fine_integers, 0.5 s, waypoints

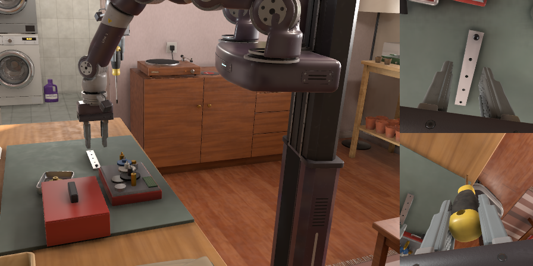R 462 -321 1124, 1 0 -100, -57 -82 -1, 32. L 501 -16 918, 0 0 -100, 96 27 0, 36. Base. Camera 352 1134 1331, -13 -94 -31, -99 12 4
46179,-32124,112365,-29929,9412,-143,3239,50062,-1633,91784,-18934,-25062,-4,3608,0,0,0

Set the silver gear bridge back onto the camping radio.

46203,-32103,112377,-29925,9411,-128,0,51093,-3028,89388,-18994,-25149,22,3908,-4,1,-2
